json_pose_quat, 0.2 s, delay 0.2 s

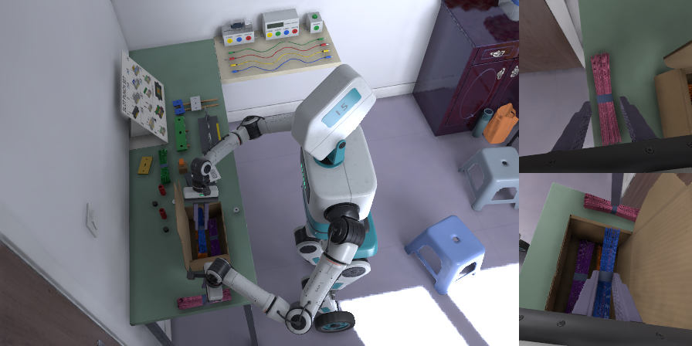R 549 -8 123, 14 50 -86, 97 9 21, 25. L 539 254 66, 30 -5 -95, 11 -99 9, 54. Base. Camera 317 862 1673, -1 -58 -81, -100 8 -5
{"right": {"position": [0.549, -0.008, 0.123], "rotation": [0.116, -0.630, -0.728, -0.243], "gripper": 0.025}, "left": {"position": [0.539, 0.254, 0.066], "rotation": [0.036, 0.986, 0.060, 0.148], "gripper": 0.054}, "base": [0.000, 0.000, 0.000]}

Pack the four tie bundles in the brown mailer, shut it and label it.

{"right": {"position": [0.559, -0.008, 0.076], "gripper": 0.020}, "left": {"position": [0.553, 0.252, 0.023], "rotation": [0.032, 0.986, 0.059, 0.150]}}
